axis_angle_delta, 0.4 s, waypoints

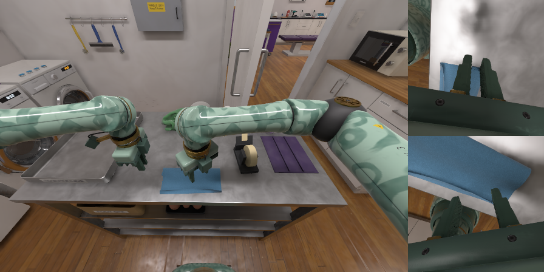R 389 17 77, -1 0 -100, 59 -81 0, 44. L 420 208 83, -1 0 -100, 100 1 -1, 14. Base. Head 0 45. Camera 163 0 477, 71 0 -71, 0 -100 0

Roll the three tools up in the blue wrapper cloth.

right position: 1.1 1.3 -0.8; rotation: 0.00 0.01 -1.00 14.8; gripper: 4.7
left position: 2.0 1.0 0.0; rotation: 0.44 -0.83 0.34 0.2
base: 0.0 0.0 0.0
head: -0.1 0.0
